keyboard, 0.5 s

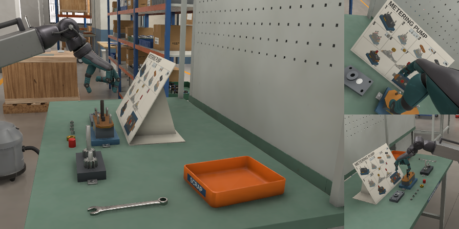R -241 232 1181, 0 100 1, 96 0 29, 73, tips 15 4 122, 24 91 122, 6 91 123, -8 31 78, -18 32 71. Base. Camera 388, 1 26 97, 100 -3 0

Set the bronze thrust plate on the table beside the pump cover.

> d15 f39 s73
